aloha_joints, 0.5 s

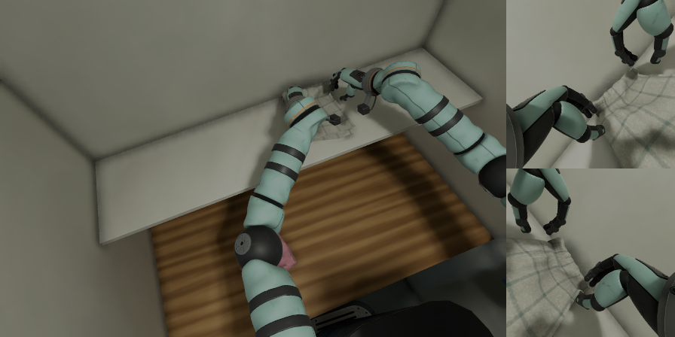R joints 64 22 -25 63 50 -66 34, 699 -99 421, 33 11 -94, 90 27 35, 25, tips 12 20 104, 18 58 105, 3 57 105. L joints 71 19 -40 62 43 -70 60, 689 36 420, 34 -6 -94, -93 14 -35, 24, tips 13 -21 104, 18 -57 105, 4 -58 105. Torso joints 450. Base. Camera 182 242 1003, 52 -6 -85, -28 -95 -11
[1.234, 0.326, -0.697, 1.076, 0.753, -1.228, 1.047, 0.30, 0.013, -0.021, 0.104, 0.018, -0.057, 0.105, 0.004, -0.058, 0.105, 1.119, 0.380, -0.444, 1.096, 0.874, -1.158, 0.597, 0.31, 0.012, 0.020, 0.104, 0.018, 0.058, 0.105, 0.003, 0.057, 0.105, 0.450, 0.000, 0.000, 0.000]

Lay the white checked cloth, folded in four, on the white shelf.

[1.236, 0.317, -0.700, 1.072, 0.755, -1.259, 1.060, 0.30, 0.013, -0.021, 0.104, 0.018, -0.057, 0.105, 0.004, -0.058, 0.105, 1.124, 0.374, -0.449, 1.091, 0.873, -1.194, 0.620, 0.30, 0.012, 0.020, 0.104, 0.018, 0.058, 0.105, 0.003, 0.057, 0.105, 0.450, 0.000, 0.000, 0.000]
